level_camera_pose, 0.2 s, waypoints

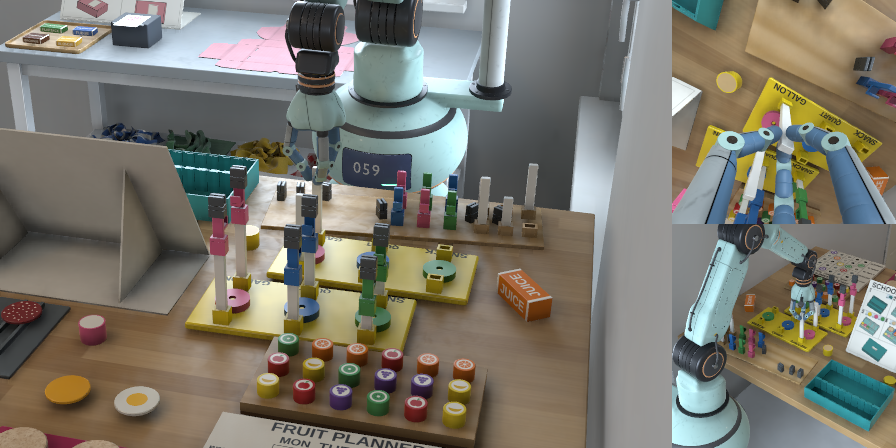R -24 717 1555, 0 100 0, 97 0 -24, 7, tips 0 -11 145, 10 5 145, -10 6 145. Base. Camera 862, 1 46 89, 100 -1 0
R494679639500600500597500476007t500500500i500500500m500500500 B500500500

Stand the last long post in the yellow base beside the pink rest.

R494682639500600500597500476000t500508496i486495492m514494492
